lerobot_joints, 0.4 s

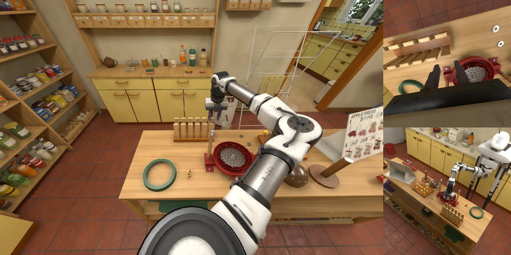R joints 54 101 -93 81 -78 89 26, 812 -127 198, 0 1 -100, 2 -100 -1, 35. Torso joints 670. Base. Head 0 44. Camera 252 0 666, 72 0 -69, 0 -100 0
{"j1.pos": 53.7, "j2.pos": 101.4, "j3.pos": -92.6, "j4.pos": 81.4, "j5.pos": -77.8, "j6.pos": 89.2, "j7.pos": 26.0, "grip.pos": 32, "t1.pos": 670.1, "forward.pos": 0.0, "left.pos": 0.0, "turn_left.pos": 0.0, "pan.pos": 0.0, "tilt.pos": 44.0}

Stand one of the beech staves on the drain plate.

{"j1.pos": 52.1, "j2.pos": 100.1, "j3.pos": -93.8, "j4.pos": 80.1, "j5.pos": -79.1, "j6.pos": 87.9, "j7.pos": 25.9, "grip.pos": 32, "t1.pos": 670.1, "forward.pos": 0.0, "left.pos": -0.2, "turn_left.pos": 0.0, "pan.pos": 0.0, "tilt.pos": 44.0}
